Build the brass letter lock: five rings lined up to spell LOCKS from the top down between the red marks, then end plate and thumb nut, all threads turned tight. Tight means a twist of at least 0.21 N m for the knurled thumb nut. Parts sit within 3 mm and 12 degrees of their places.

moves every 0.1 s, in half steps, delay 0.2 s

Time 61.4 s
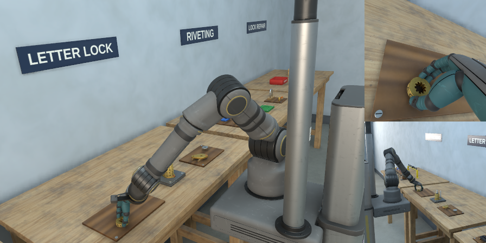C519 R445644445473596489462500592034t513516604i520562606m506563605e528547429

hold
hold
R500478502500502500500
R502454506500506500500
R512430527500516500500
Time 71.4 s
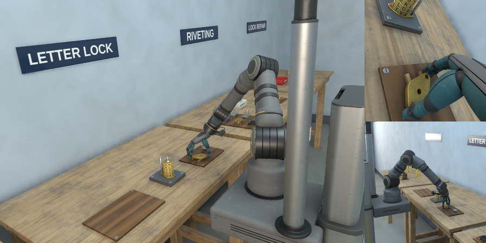C519 R512643551500600499400500500073t513496605i520585606m505580605e569545504

Rt500511501i500497501m500497500
Rt500513501i500496501m500494500
Rm500493500
Ri500497501m500491500
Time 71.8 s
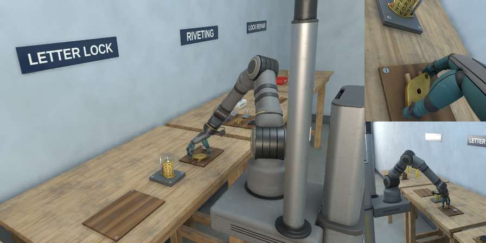C519 R512643551500600500400500500068t513500605i520582607m505580605e569545504

Ri499496501
hold
Rt500510500
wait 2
R500480500
R498458498500504500500
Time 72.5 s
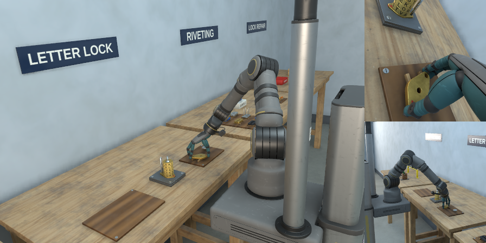C519 R512643551500600500400500500066t513501605i520581607m504578606e569545504

R485430487500512500500
R470416470500520500500
R448418448500530500500
R433426433500538500500
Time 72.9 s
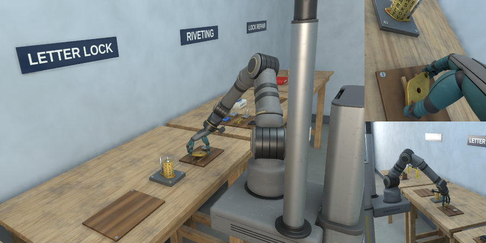C519 R512638551500600500400500502066t513500605i520581607m504578606e568542501

R422436420500542500500
R416442416500544500500
R414452414500544500500
R412462413500544500500
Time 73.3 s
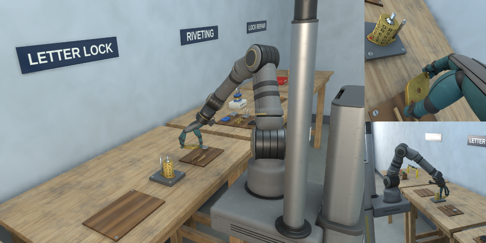C519 R502626541500600500402500521066t513500605i520581607m504578606e563532486

R418480416500540500500
R421496422500536500500
R431504433498528502500
R442508446498524502500
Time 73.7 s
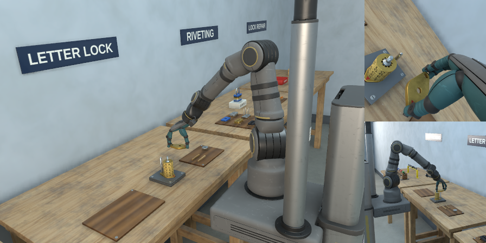C519 R489619527501600500410500544066t513500605i520581607m504578606e557528471

R459506463
R475504480500510502500t499511501m502493499
hold
hold
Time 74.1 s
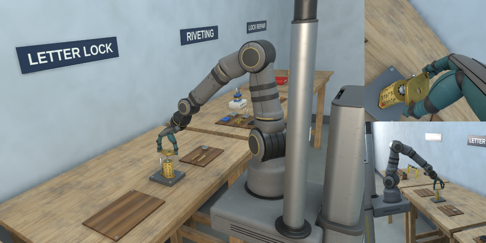C519 R479620517501600500417501556066t513500605i520581607m504578606e555528468

hold
hold
hold
R500504500500502500500
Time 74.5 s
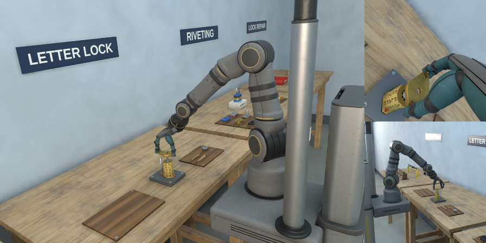C519 R478621516500600500418500557066t512500605i520581607m506578605e554528469

R500510500500504500500
R500518500500504500500
R500522500
R500524502t501511501
R500522502
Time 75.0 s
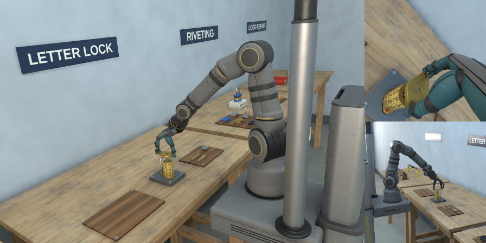C519 R478622516500600500419500559066t512500605i520581607m506578605e554528469

R500522502
R500522500t501508501i499498501m500495500
Rt500503500i500499500m500499500
Rt499500500i500501500m500501500
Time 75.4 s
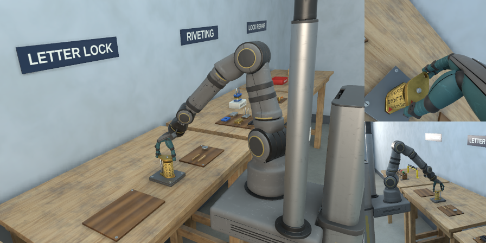C519 R478626516500600500419500559066t513500605i520581607m506577605e552529471

Rt499499500i500502500m500502500
Rt500499500m500502500
Rt500498500m500503500
Rt500498500m500503500
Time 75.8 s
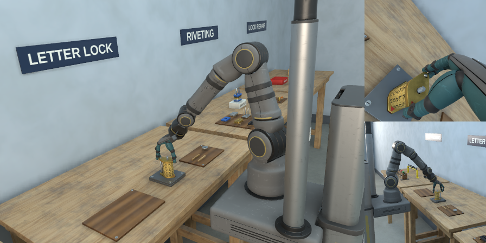C519 R478628516500600500419500559070t512498605i520582607m506579605e551529472

Rt500497500i500502500m500504500
Rt500497500i500504499m500505500
Rt501497500i500504499
hold
Ri500501500
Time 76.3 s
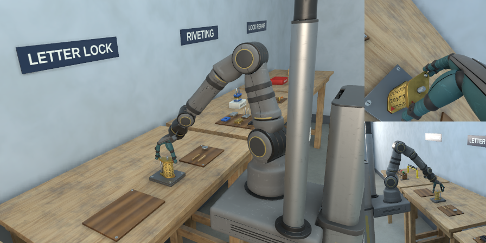C519 R478628516500600500419500559077t512494605i520584606m506584605e551529472

hold
hold
R500476502
R502456504t500502500i500498500m500498500
R513442517500494500500t500505501i500499500
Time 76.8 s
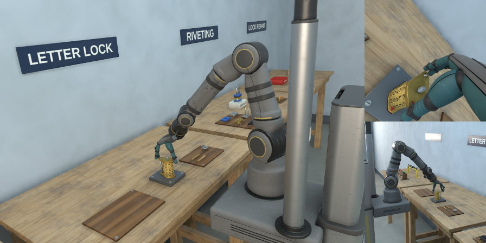C519 R478628516500600500419500559080t513493604i520586605m506586605e551529472

R524442530500484498500t500509502i500497501m500496500
R535454549500474500500t500504500i500496500m500496500
R547470568500464500500t500501500i500498500m500499500
R558490584500456502500t500497499i500502499m500499500
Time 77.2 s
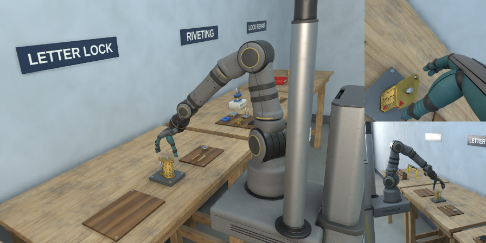C519 R480620518500600500418500557075t513497605i520585606m506584605e555528469

R569508599500452502500t500502499i500498499m500495500e530514582
R576522608500450502500i500494500
R580530610500452502500i500495500m500495500
R582534610500452500500t499505500i500495500m500495500
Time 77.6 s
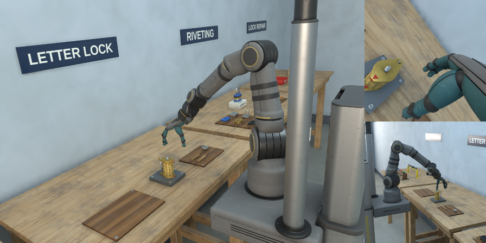C519 R488617530500600500408501539071t513498605i520583605m506581605e558529474

R582536610502454500500t499506500i500495500m500495500
R582538612502454500500t500506500i500491500m500495500
R584540612500454500500t500505500i500495500m500495500
R580546608500456500500t500505500i500495500m500495500
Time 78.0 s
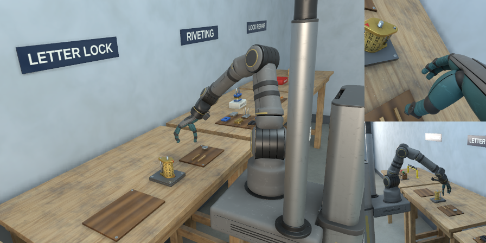C519 R500622547500600499401500513058t513504604i520575605m505574605e565535492

R577554600500458498500t500505500i500496500m500495500
R566558587502462498500t500501500i500499500m500499500
R553556568502470498500t500504500i500498500m500498500
R537544547500480500500t500501500
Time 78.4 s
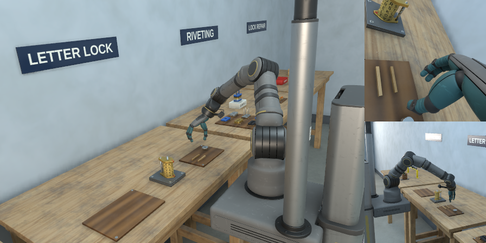C519 R513629565499600499401499487045t513510604i520568605m505568605e570549508

R520528526t500503500i500498500
R507512511500496500500t500507499i500496499m500496499
Rt500501500i500499500m500499500
Rt500499500
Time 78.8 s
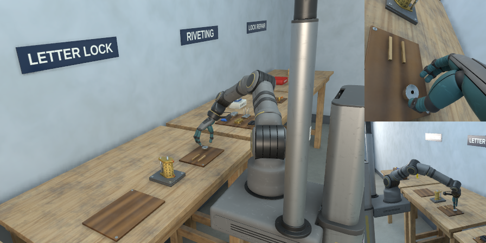C519 R520637574500600499404499474041t513512604i520566605m505566605e570561517

hold
Rm500501500
Rt500499500
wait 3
R496512500
R494526500
R494536500
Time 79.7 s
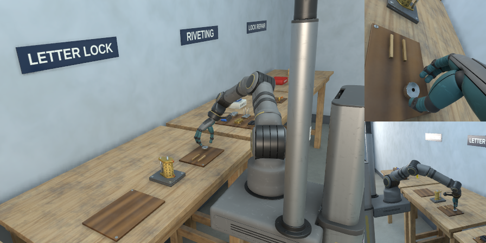C519 R520637575500600499404500473040t513513604i520566605m505566605e570561517

R496536500
R498526498
hold
hold
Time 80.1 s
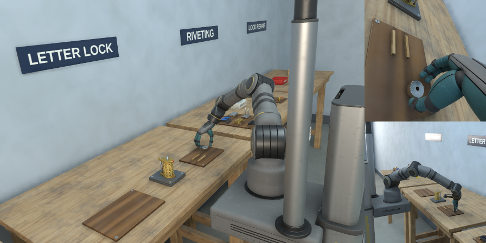C519 R520642575500600499404500473040t513513604i520566605m505566605e570563518

Rt500503500i500497500m500497500
Rt500505500i500495500m500495500
Ri500495500m500495500
Rt500504500i500495500m500495500
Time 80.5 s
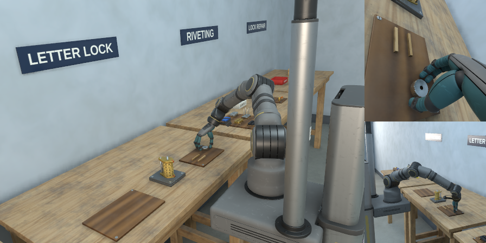C519 R520644574500600499404500473039t513514604i520565605m505565605e570564519

Rt500504500i500495500m500495500
Ri500495500m500495500
Rt500504500i500495500m500495500
Rt500502500i500499500m500499500
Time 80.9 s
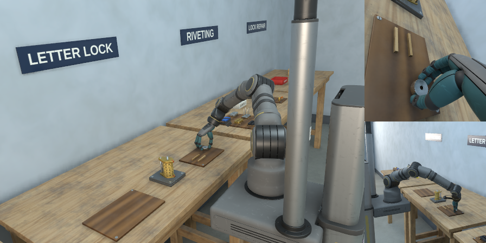C519 R520644574500600499404500473027t513519604i520559605m505559605e570564519

Rt501507499i499498499m500498499
Rt501512497i499496498m500496498
Rt501513497i499495498m500495498
Rt501513497i499493499m500493498
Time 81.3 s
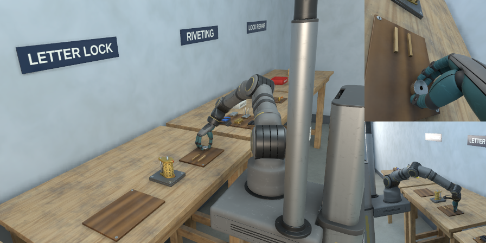C519 R520644574500600499404500473025t513519605i520557606m505557606e570564519

hold
hold
hold
hold
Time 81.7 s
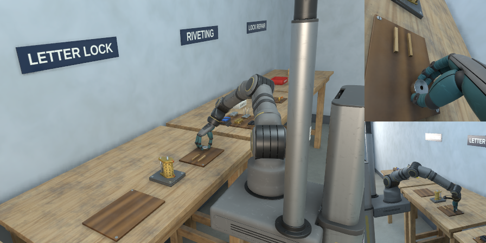C519 R520644574500600499404500473023t513521604i520556606m506557605e570564519

R500478500500494500500
R498454498500488500500
R489434487500476500500
R480430474500466500500
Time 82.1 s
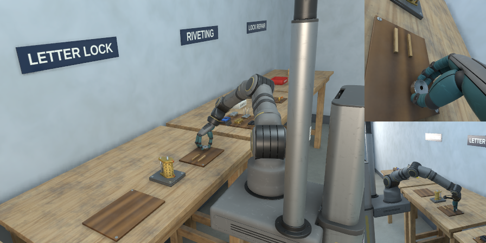C519 R520642574500600499404500472023t513520604i520556606m506557605e570564519

R471440462500458500500
R465454451500452500500
R464466445500450500500
R460472445500450500500
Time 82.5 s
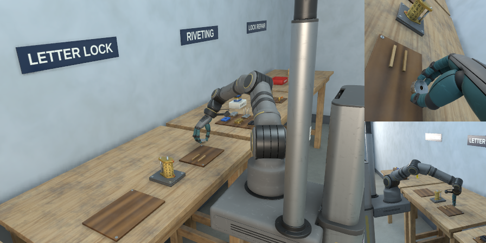C519 R517632570500600500411500455023t513520604i520556606m506557605e568561517

R460474445500450500500
R460474445500450500500
R460474443500450500500
R460474443500450500500
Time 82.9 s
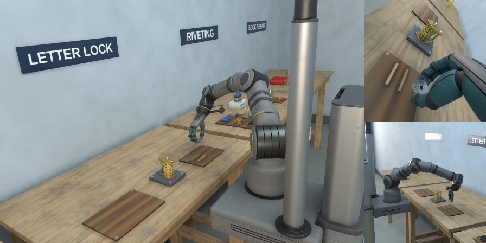C519 R511628561500600500427500432023t513520604i520556606m506557605e564558516

R460474443500450500500
R460474443498450500500
R462474445498450500500
R462474445500450500500
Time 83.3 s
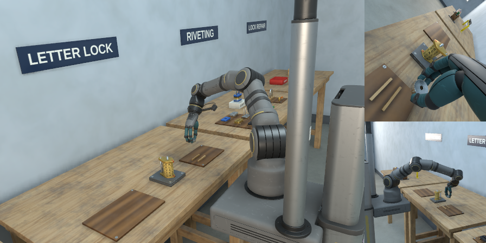C519 R504623552500600500448500414023t513520604i520556606m506557605e559557515

R460476443500450500500
R460478443500450498500
R458482441500450498500
R456486441500450500500
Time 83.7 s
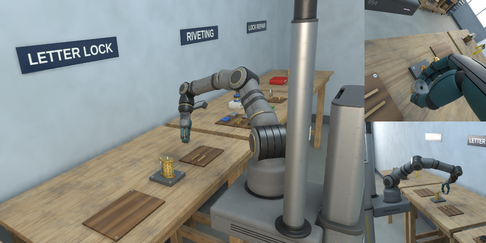C519 R498620543500600500474500403023t513520604i520556606m506557605e554555513

R457490437498450500500
R455494435498450500500
R453500432500452500500
R451504430500452500500
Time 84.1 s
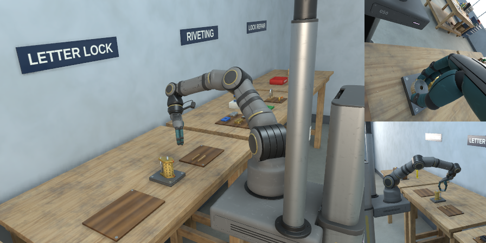C519 R491617533500600500502500400023t513520604i520556606m506557605e548555512

R451508430500452500500
R455510433500454500500
R460508443500460500500
R469506456500468500500
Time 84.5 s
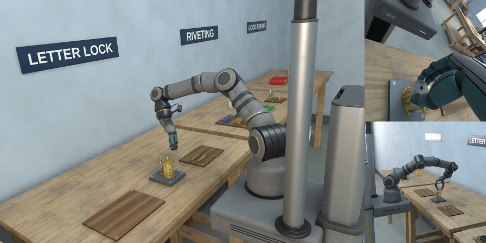C519 R484618522500600500529500404023t513520604i520556606m506557605e541556509

R480502472
hold
hold
hold
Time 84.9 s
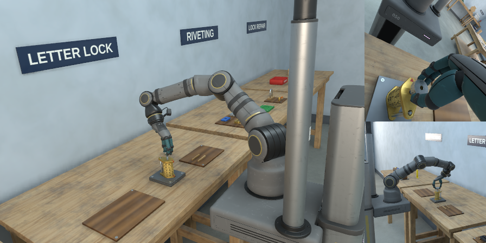C519 R479619515501600500545500410023t513520604i520556606m506557605e535557507

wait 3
R502500502t500512497i500494498
hold
hold
R504504500
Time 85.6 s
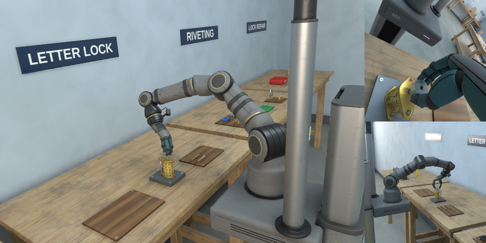C519 R479619515500600500545500411023t513520604i520556606m506557605e535557507

R504510498
R504514498
R504516500
R502516500
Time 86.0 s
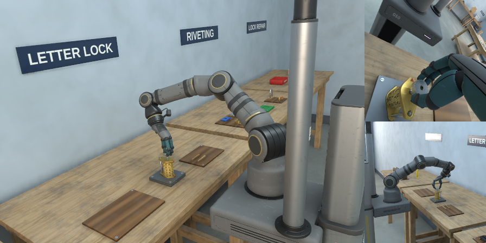C519 R479620515500600500545500411023t512520604i521556605m506557605e535557507

R500514500500506500500
R500510500500544500500
R500504500500586500500
R502502500500622500500
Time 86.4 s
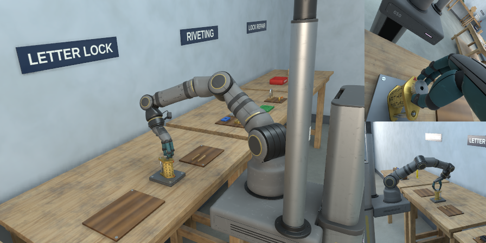C519 R479623515501600500543500410023t512520604i521555605m506557605e535558508

R500500500500638502500t503513497m499493497
R500500502500644500500
R500500502498646500500
R500500502498648500500
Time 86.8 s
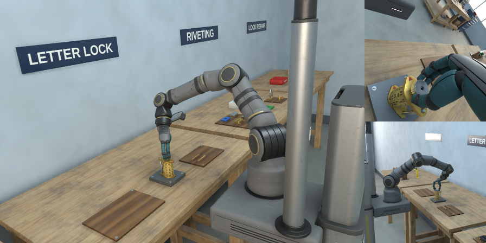C519 R479623514500600500482500402023t511520604i521555605m506557605e544551507

R500500502500648500500
R502502502500648500500
R502502504500644500500
R504502504500636500500
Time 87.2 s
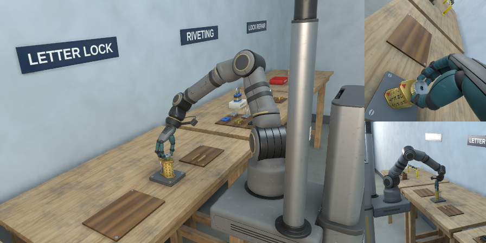C519 R479623514500600500416500446023t512520604i521555605m505556605e555539497

R504502504500628500500t504513497
R504502504502610500500
R502502502502584500500
R502500502502562502500
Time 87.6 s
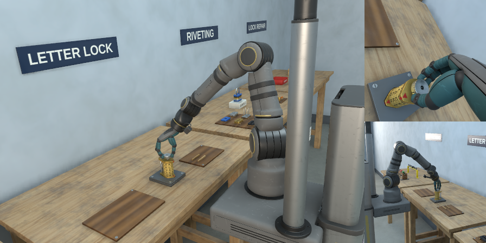C519 R479623515501600499402501518023t513521604i521556605m505557605e556530479

R500500500500548502500t501511497
R500502500500542500500
R500502500500542500500
R502502500500542498500
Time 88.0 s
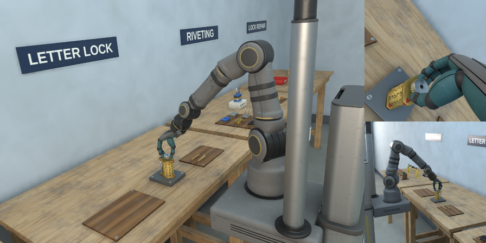C519 R479623515500600500415500553023t514521604i521557605m505557605e554528469

R502500500500552498500
R502500502500564498500
R502500504502576498500
R502500506504588498500
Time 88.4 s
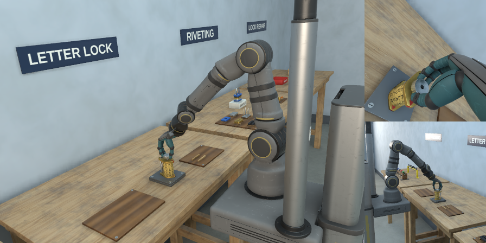C519 R479623514499600498431501572023t514522604i521557605m505557605e553528467

R500500506504608498500t500510498i498492498
R500500504504626498500e425522511
R502500504502638496500
R502500502502642496500
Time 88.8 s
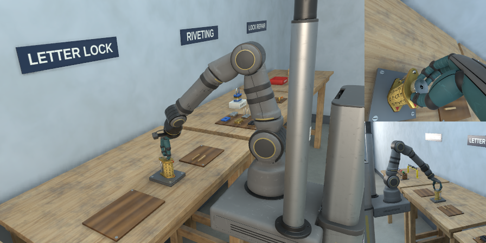C519 R479623515499600499475501597023t514521604i521556605m505557605e549529467

R502500502500644498500t500513497i499495499m500495499
R502502500500644498500
R504502500500644498500
R504502500500644498500
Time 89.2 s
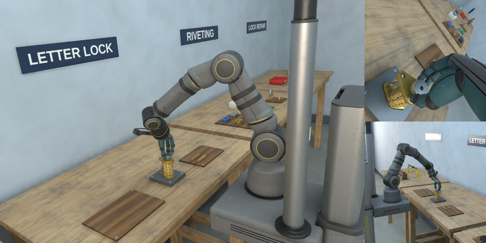C519 R479623515499600500551501586023t513520605i520555605m505556605e534534470

R502502500500644498500
R502500500500628498500
R502500500500586498500
R502500500500544500500
